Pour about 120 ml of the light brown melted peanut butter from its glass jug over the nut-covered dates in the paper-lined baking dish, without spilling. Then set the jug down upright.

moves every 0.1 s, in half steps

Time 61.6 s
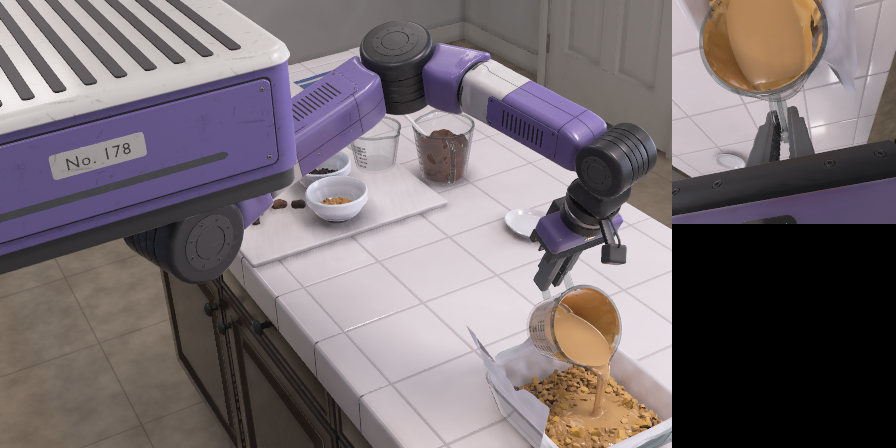C531 R563705539479590537412500453012e514631569

Re503488490
hold
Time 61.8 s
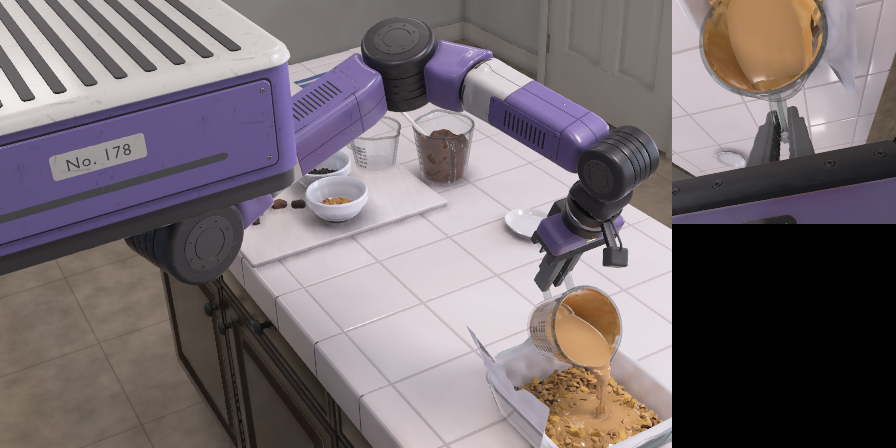C531 R564705538480590539412501453012e514630568

hold
hold
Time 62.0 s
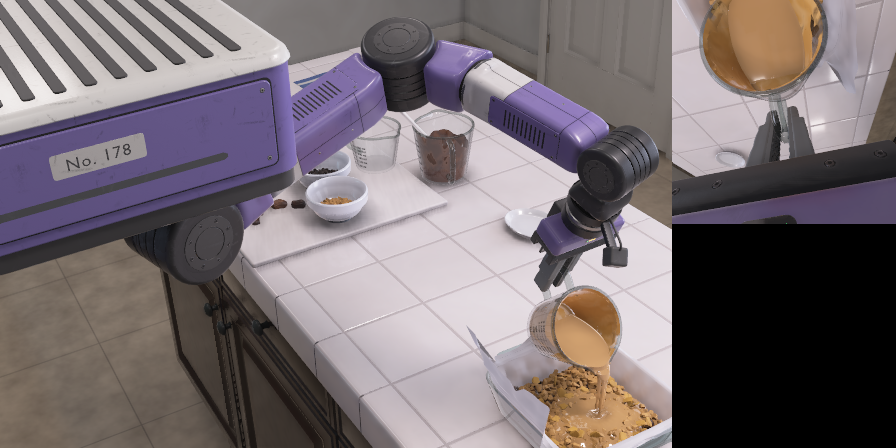C531 R564705538480590539412500453012e514630568

hold
hold
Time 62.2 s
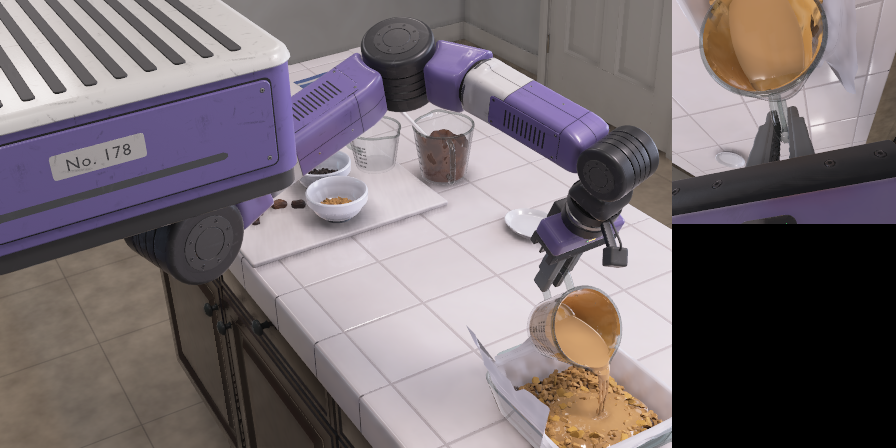C531 R564705538480590539412500453012e514630568

hold
hold
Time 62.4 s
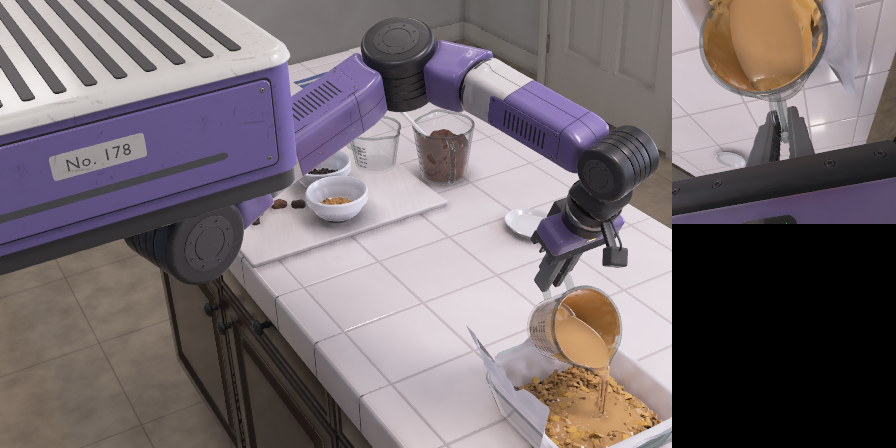C531 R564705538480590539412500453012e514630568

Re502516504
Re505532510
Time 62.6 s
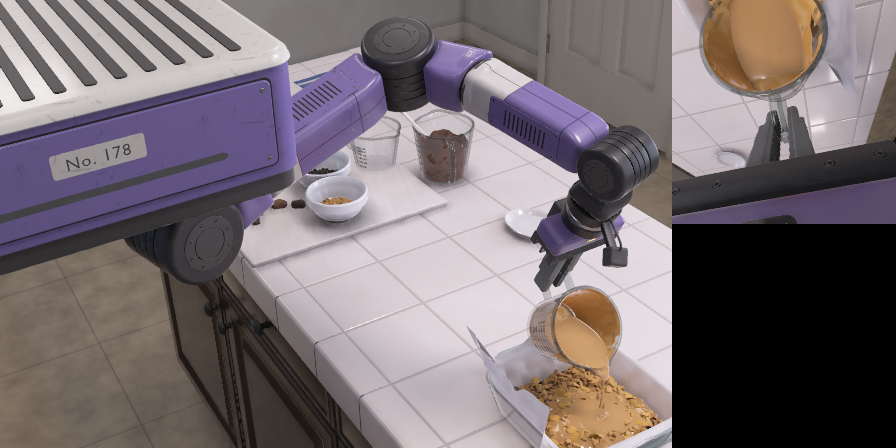C531 R564705538480590539412500453012e514630568

Re507548514
R498496500496500498500e505562522
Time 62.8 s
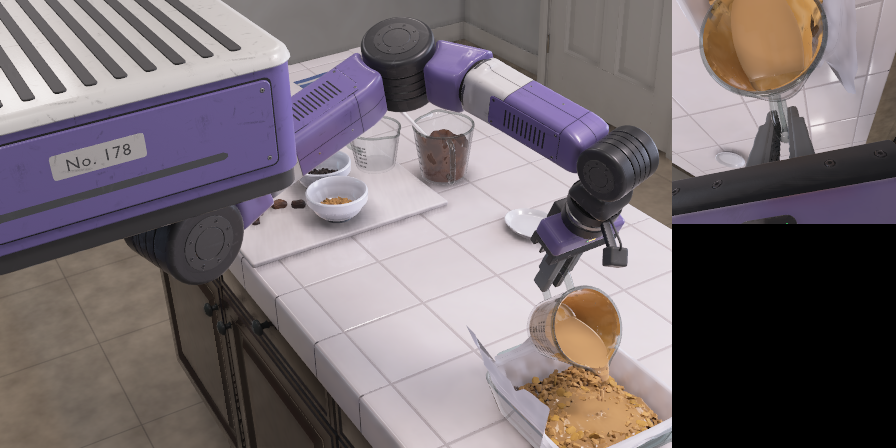C531 R564705538480590539412500453012e514630568

R498496502494500498500e498570532
R493500510488500495500e482536535
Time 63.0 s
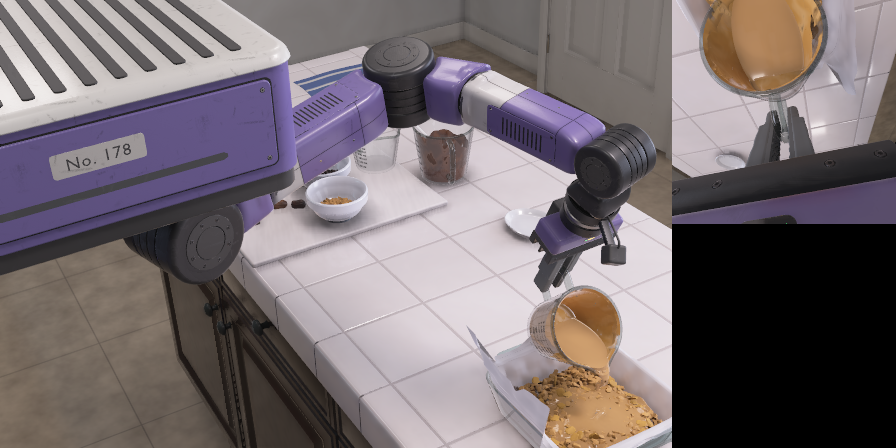C531 R563705539480591537412500453012e514639572

R491500511481500491500e465514546
R489506515475500486500e452514557
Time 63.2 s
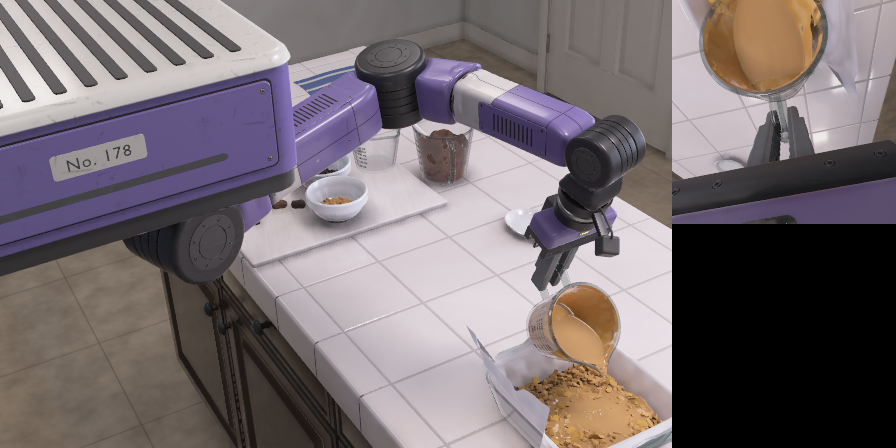C531 R563706540484594531412500453012e510640576

R491508515473500486500
R491508515473500486500
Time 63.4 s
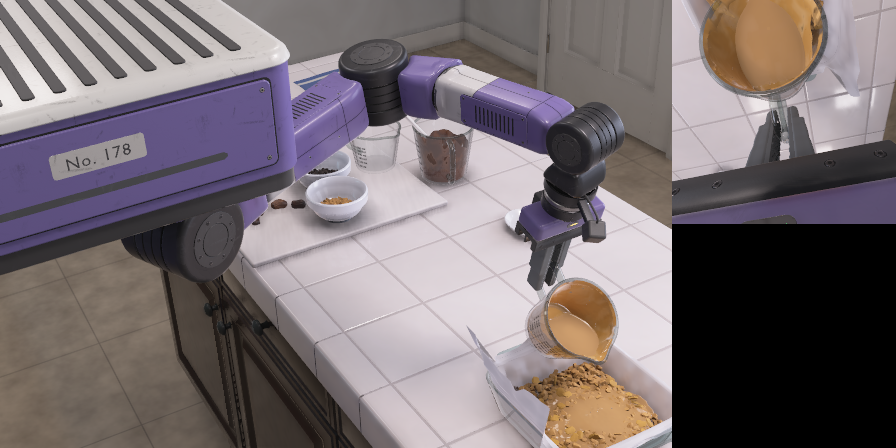C531 R562707542489597521412500453012e504642583

R491508511473500486500
R493510508475500486500
